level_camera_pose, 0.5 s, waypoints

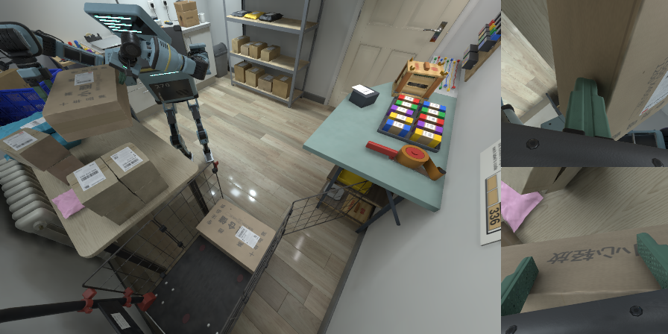R -883 393 734, 3 98 -19, -47 18 87, 104. L -641 390 878, -66 74 7, -74 -64 -22, 0. Base. Camera 1490, -1 77 64, 100 2 0
R279598433503598481453518587104 L340597469434574507426436478000 B500500500

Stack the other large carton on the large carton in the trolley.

R282597435503598480454519587104 L337596469430572505429432480000 B519504510
